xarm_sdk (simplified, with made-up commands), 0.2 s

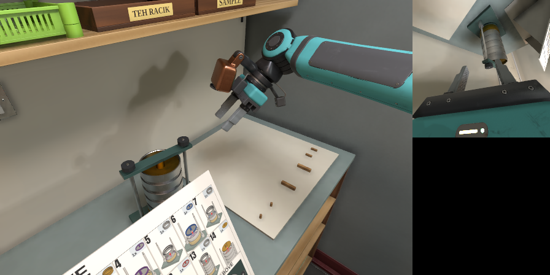R 707 82 1086, 24 62 -74, -93 36 0, 60. Base. Camera 252 413 1407, 71 -43 -56, -54 -84 -3
arm.set_servo_cartesian([706.8, 81.7, 1086.2, -179.7, 42.1, -110.8])
arm.set_gripper_position(466)
base.move(0.0, 0.0, 0.0)

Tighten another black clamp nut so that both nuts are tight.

finish()
